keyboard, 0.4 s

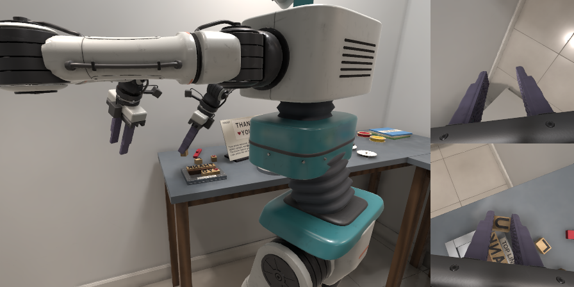R -124 276 853, -51 85 10, 21 1 98, 27. L -310 217 714, -38 87 30, 69 49 -54, 46. Base. Camera 1174, 0 29 96, 100 1 0

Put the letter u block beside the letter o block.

R> d46 f9 s52 i2 q22 j1 x6
